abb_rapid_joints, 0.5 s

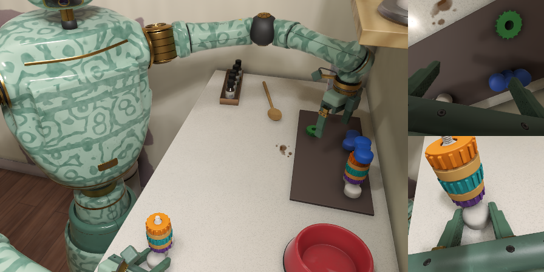R joints 70 23 -71 54 -80 100 -127, 517 -51 18, -39 82 -42, 90 43 0, 39. L joints 110 68 -106 66 133 -112 34, 484 558 100, -6 -1 -100, 0 100 -1, 110. Torso joints 320. Base. Camera 953 -243 667, -66 48 -58, 59 81 0
T_ROB_R: MoveAbsJ [70.4,22.7,-71.1,54.3,-79.6,99.8,-127.0], vmax, fine, tool0;
T_ROB_R: g_MoveTo 39.3;
T_ROB_L: MoveAbsJ [110.5,67.9,-105.9,66.4,133.1,-112.0,34.3], vmax, fine, tool0;
T_ROB_L: g_MoveTo 110.0;
Set_torso [320.4];
Set_base [0.0,0.0,0.0];

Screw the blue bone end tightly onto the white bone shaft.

T_ROB_R: MoveAbsJ [70.4,22.8,-71.1,54.3,-79.5,99.8,-127.0], vmax, fine, tool0;
T_ROB_R: g_MoveTo 0.0;
T_ROB_L: MoveAbsJ [105.7,66.3,-105.5,51.4,130.1,-103.5,41.0], vmax, fine, tool0;
Set_base [0.0,-0.1,0.0];
